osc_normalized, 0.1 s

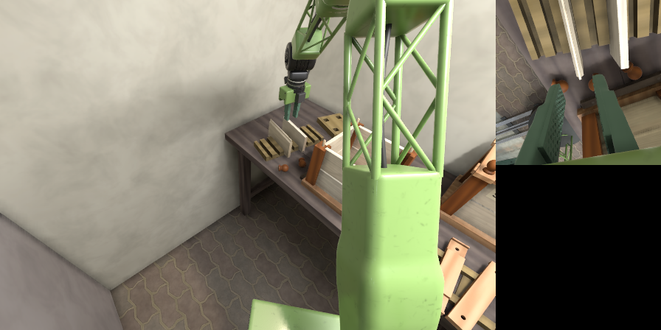R 824 170 197, -1 0 -100, 62 -78 0, 31. Base. Camera 19 208 723, 69 12 -71, 17 -99 0

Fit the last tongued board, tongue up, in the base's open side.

[0.101, 0.076, -0.083, 0.000, -0.002, -0.016, 0.40, 0.000, 0.000, 0.000]
